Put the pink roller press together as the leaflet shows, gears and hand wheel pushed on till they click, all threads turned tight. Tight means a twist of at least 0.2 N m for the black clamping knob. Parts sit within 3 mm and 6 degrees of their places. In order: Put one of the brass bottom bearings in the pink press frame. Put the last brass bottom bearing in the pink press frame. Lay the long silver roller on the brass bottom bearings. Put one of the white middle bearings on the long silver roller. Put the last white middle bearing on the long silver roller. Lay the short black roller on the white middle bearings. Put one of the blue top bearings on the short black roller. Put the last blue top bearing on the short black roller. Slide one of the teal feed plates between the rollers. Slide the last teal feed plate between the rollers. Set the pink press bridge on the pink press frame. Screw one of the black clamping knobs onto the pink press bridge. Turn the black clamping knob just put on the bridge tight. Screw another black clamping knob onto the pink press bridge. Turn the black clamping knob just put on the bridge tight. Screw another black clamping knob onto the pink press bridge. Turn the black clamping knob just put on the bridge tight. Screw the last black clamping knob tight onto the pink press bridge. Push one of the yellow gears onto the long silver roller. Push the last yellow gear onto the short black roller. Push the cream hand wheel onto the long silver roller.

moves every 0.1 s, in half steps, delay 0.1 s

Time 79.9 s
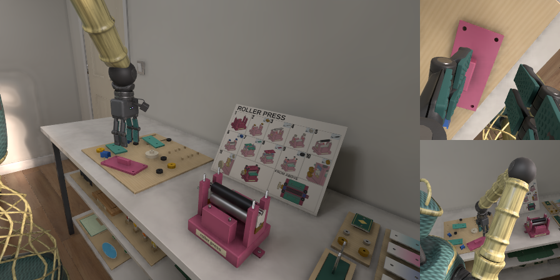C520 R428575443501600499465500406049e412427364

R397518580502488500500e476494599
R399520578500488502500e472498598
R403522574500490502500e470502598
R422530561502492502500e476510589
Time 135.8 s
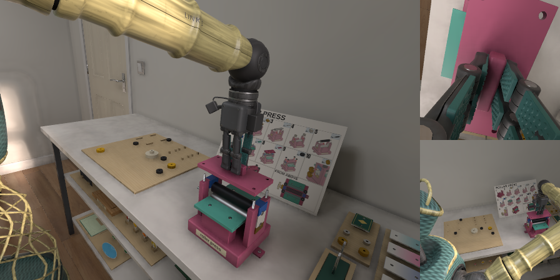C520 R522558372500600501566499575016e429477300

R500502502500500500500
hold
hold
R500500502
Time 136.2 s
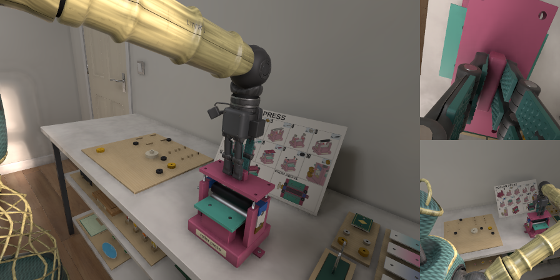C520 R523561372500600501567500575016e430478300

R500506502
R498508502
R498508502500498498500
R498506500
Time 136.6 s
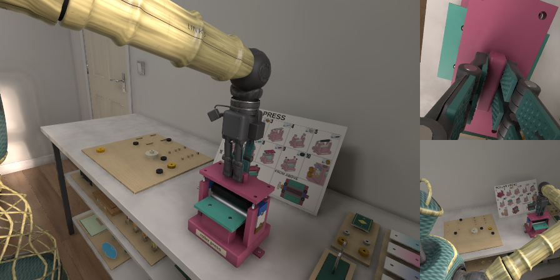C520 R523563372500600501566499575016e430478300

R498502500500500500500
hold
R500498502
hold
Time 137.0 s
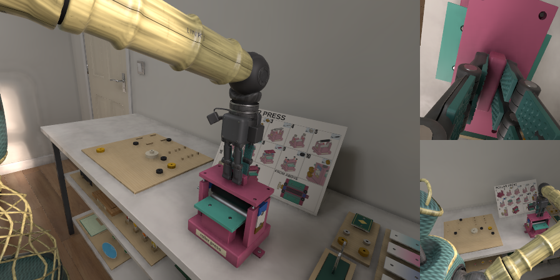C520 R523564372501600501566499575016e430479300

hold
R498500500
R498504500
R498510502
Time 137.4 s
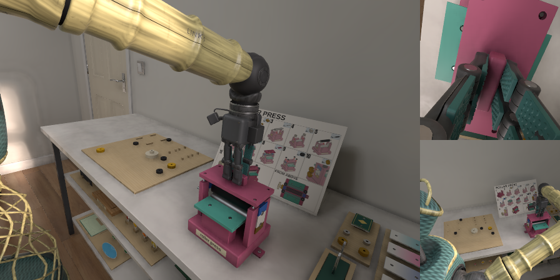C520 R523565372501600501566499575016e430479300

R500512502
R498510502
R498506500
hold
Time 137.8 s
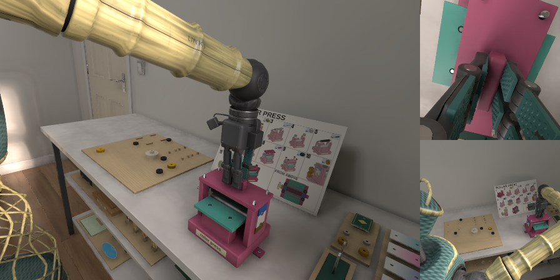C520 R523567372501600501566499575016e431480301

R498504500500500500524
hold
hold
hold
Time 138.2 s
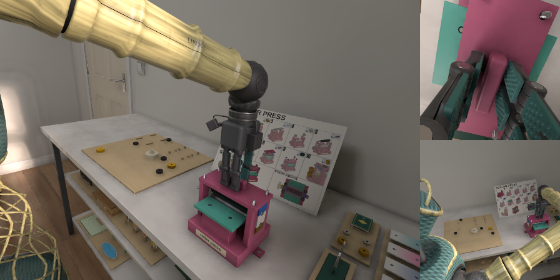C520 R523568372501600500566499575037e431480301

hold
hold
R500498502
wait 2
R498486502
R494472506500500500512
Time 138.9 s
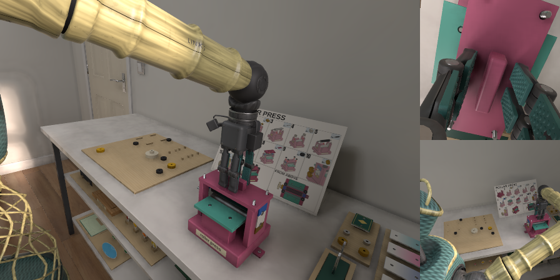C520 R523568372501600501566499575040e431480301

R481460521e492486496
R466456538e492482498
R446470563500498500500e494476506
R427490582500496500500e499476516
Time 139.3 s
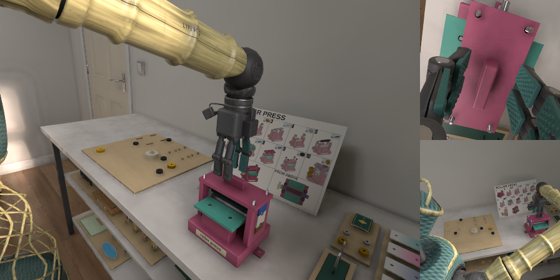C520 R518560378501600501566499575052e429475301

R416504593e501478520
R414510595500498502500e506480528
R414520595500496502500e512484537
R416530595e514488541
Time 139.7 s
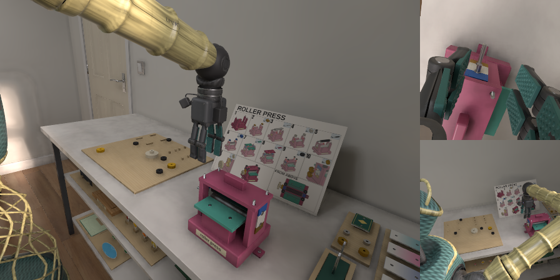C520 R502560396501600500564499576052e429471305

R416540593500498500500e519494549
R418548591500496500500e521496553
R418552591e524500562
R420552589500498502500e524502568
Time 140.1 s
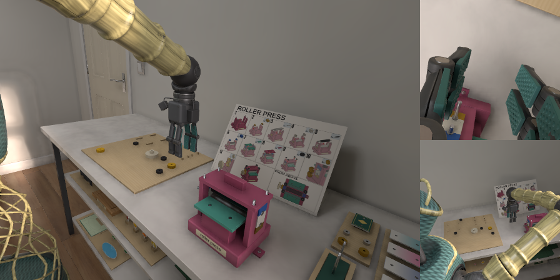C520 R483569416501600500562500578052e433469316

R420552589502496502500e524504574
R423554585e523506576
R438554568500498500500e522512567
R457558547500498500500e519520553
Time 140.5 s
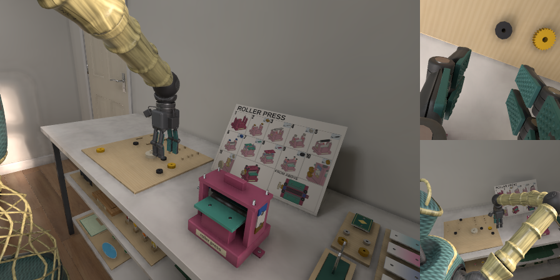C520 R466581436500600500561500579052e438469332

R476550525e514522531
R492534507
R498516502
hold
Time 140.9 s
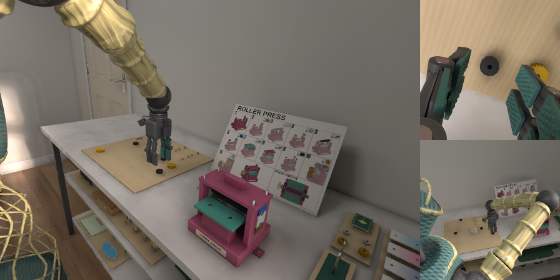C520 R460591442500600499560500580052e442473341

hold
hold
R500512498500500500485
R502526498
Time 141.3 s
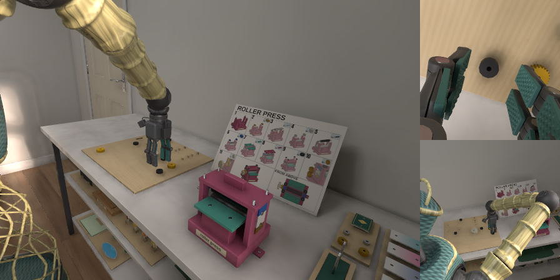C520 R460592442500600500560500580052e442474341

R502536498
R502540498
R500534498e508524502
R500524500e506520500
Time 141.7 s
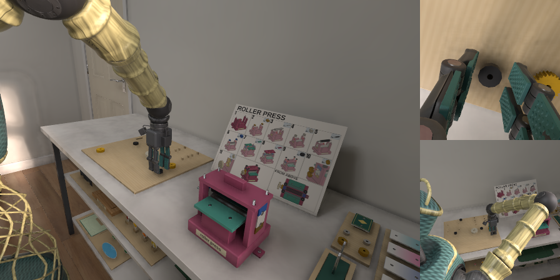C520 R460600442500600499560500580037e443477343

R500512500e504510502
Re500498500
hold
hold
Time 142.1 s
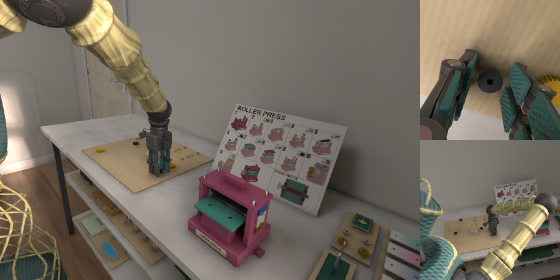C520 R460603442500600500560500580037e444479343

R500500502500500500473
hold
hold
hold
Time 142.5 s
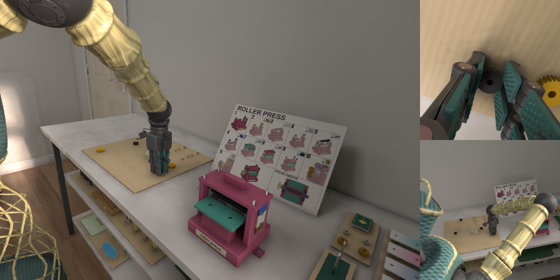C520 R460603442500600500560500580022e444479343

hold
hold
R500486500
R502468496
R515444485
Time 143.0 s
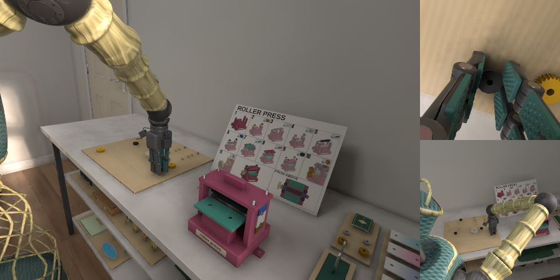C520 R460601442500600500560500580022e444479343

R530430472e483474451
R553428449e482484433
R572434430e478488427
R581436423e476490426
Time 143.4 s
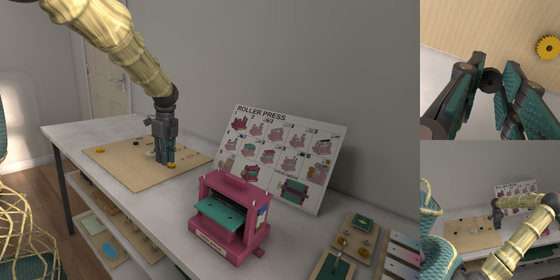C520 R469586433500600500560500580022e440474333

R583438421500500500500e478496433
R583436421
R583438421
R585440421e481498455
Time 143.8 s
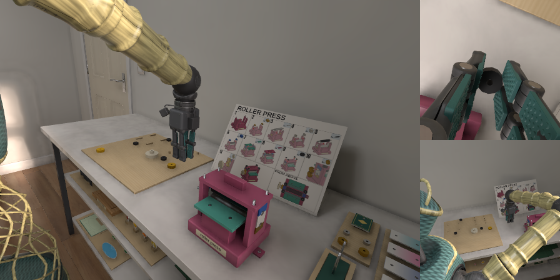C520 R488572415500600501560499580022e435472318

R585442419e484502461
R587452417e488506467
R589462415e493512476
R592476413500498500500e499516484
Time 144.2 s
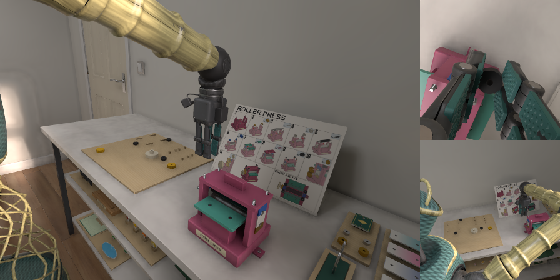C520 R507560397500600501560499580022e432473309

R594488412e503520490
R594498412e508526497
R589504415e512528503
R575510428e512524507
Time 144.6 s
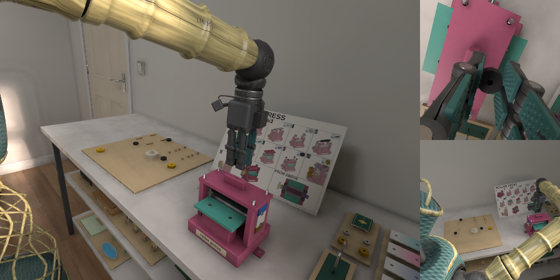C520 R530558374499600502559499581022e433479306

R557514445e511524509
R534520470e508520506
R515524489e506514504
R502516500e502504502
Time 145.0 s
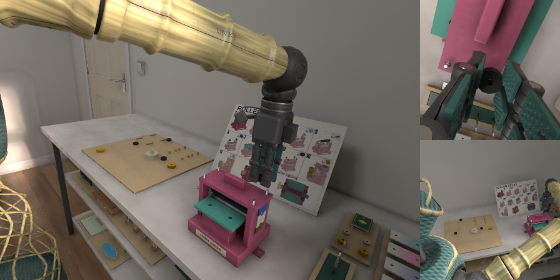C520 R539562366500600501559499581022e435484308

R500504502500500498500
hold
hold
R504500500
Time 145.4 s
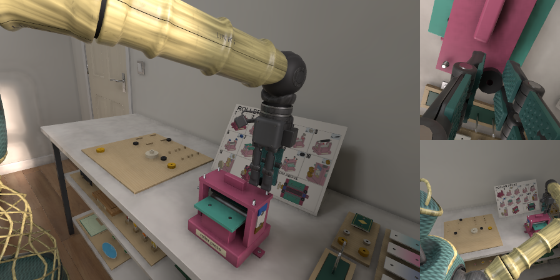C520 R539563366500600501559499581022e435484308

R510502499
R514502497
R514502497
R508504498
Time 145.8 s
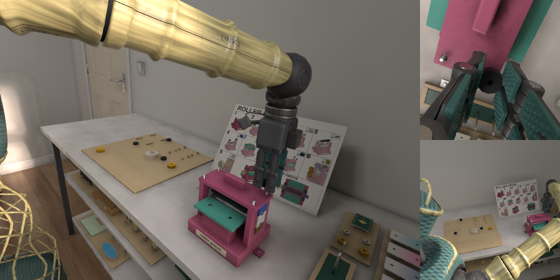C520 R541563365500600501559499581022e436484309

R500506502
R498508502
R498510500
R500510500
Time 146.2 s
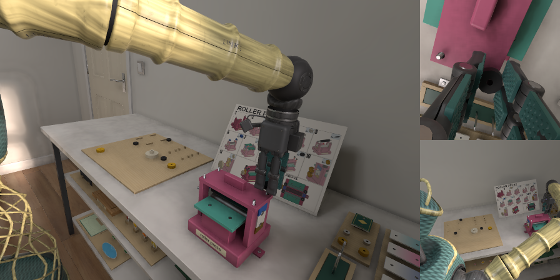C520 R542565365500600501559499581022e437485310

R500508500
R498508502
R498506502
R500502502
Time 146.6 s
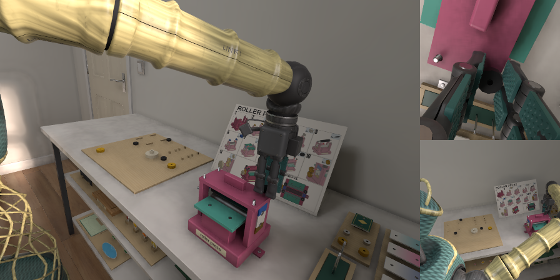C520 R542567365500600501559499581022e437486310

hold
hold
R500502502500544500500e499476516
R500502500500588500500
R500502502498602500500
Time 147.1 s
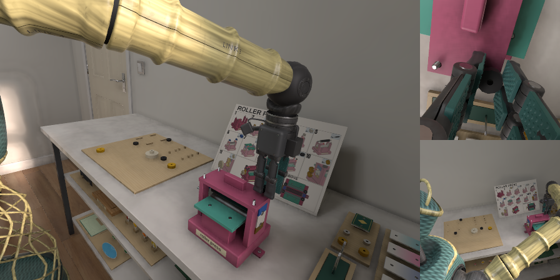C520 R542567365500600501576499565022e437484312

R500502502498604500500
R500502500500604500500e499480514
R500502500500602500500
R500502500498602500500e501484516
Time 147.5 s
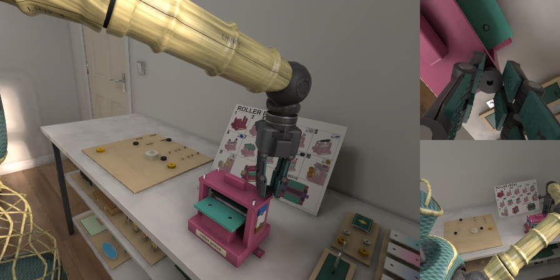C520 R542567365501600501598499482022e437477316

R500502500500602500510
R500502500500576500507
R500502502498534502500
R500498502
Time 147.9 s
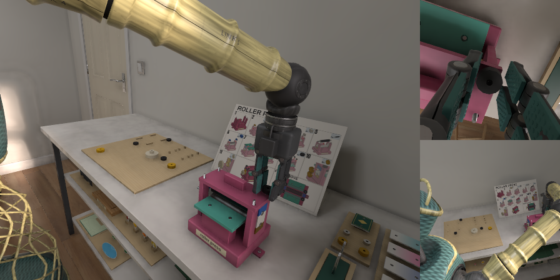C520 R542568365500600500575500434029e437474319

hold
R500498498
R504500496
R514502507
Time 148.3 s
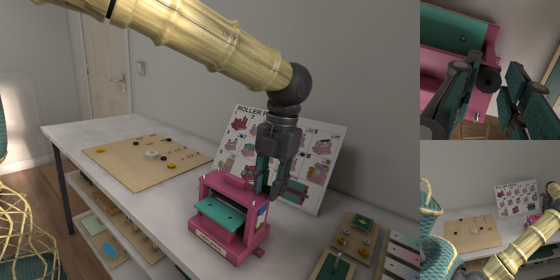C520 R542567364500600500575500434030e437475320

R526502526
R524502532500500498500
R505500522
R482498501
